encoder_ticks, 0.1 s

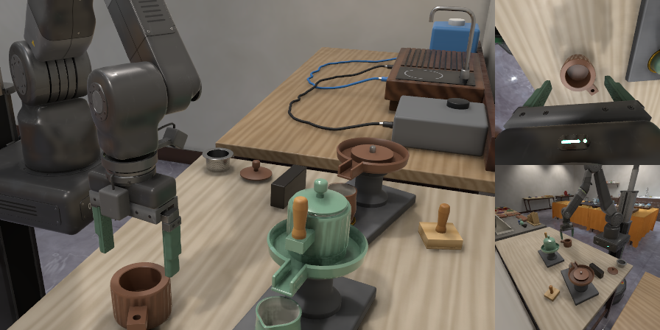R joints 30 38 102 0 39 -110, 388 -268 898, 0 0 -100, 99 -17 0, 104. Torso joints 482. Base. Camera 740 -809 1310, -31 86 -40, 94 34 1
2393,2484,3212,2046,2495,792,104,482,0,0,2048

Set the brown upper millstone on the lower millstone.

2393,2488,3212,2046,2490,792,104,482,0,0,2048
